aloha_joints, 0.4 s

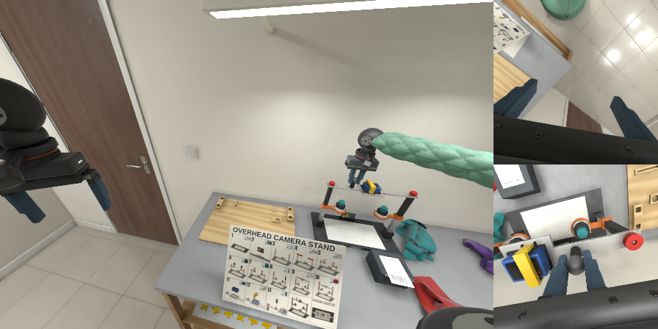R joints 51 91 -52 106 90 -89 45, 600 -690 347, 1 -1 -100, 50 87 -1, 22. L joints 107 64 -82 136 -68 100 -106, 499 253 538, 0 0 -100, 0 100 0, 110. Torso joints 862. Base. Camera 146 -28 797, 83 -25 -50, -29 -96 0
[1.867, 1.124, -1.434, 2.374, -1.190, 1.753, -1.848, 1.00, 0.896, 1.589, -0.911, 1.855, 1.563, -1.546, 0.790, 0.20, 0.862, 0.000, 0.000, 0.000]

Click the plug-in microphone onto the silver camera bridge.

[1.867, 1.120, -1.434, 2.370, -1.190, 1.753, -1.847, 1.00, 0.885, 1.583, -0.919, 1.848, 1.556, -1.531, 0.787, 0.00, 0.862, 0.000, 0.000, 0.000]
